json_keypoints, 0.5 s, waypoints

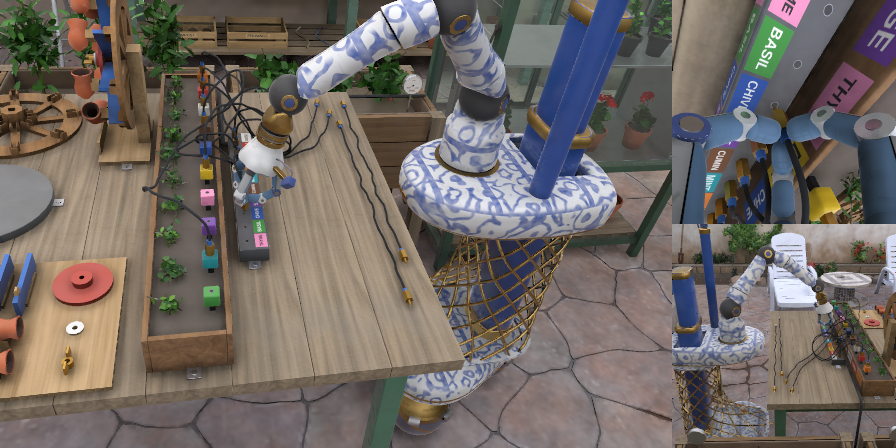R 614 127 70, 33 0 -94, 94 -6 33, 9, tips 0 -12 131, 11 5 132, -12 6 132. Base. Camera 698 1093 805, -22 -75 -63, -97 21 9
{"arm": {"points": [574.3, 126.6, 183.4, 600.9, 128.0, 65.5, 627.8, 126.4, 75.1], "thumb": [0.0, -11.6, 130.8], "index": [10.6, 5.2, 132.5], "middle": [-12.1, 5.9, 132.3]}, "base": [0.0, 0.0, 0.000]}

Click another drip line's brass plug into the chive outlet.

{"arm": {"points": [573.4, 125.2, 182.3, 605.6, 126.6, 66.3, 624.3, 125.7, 73.2], "thumb": [0.0, -6.2, 127.2], "index": [-0.3, 0.2, 124.7], "middle": [-1.3, 0.8, 124.5]}, "base": [-0.1, 0.0, 0.000]}
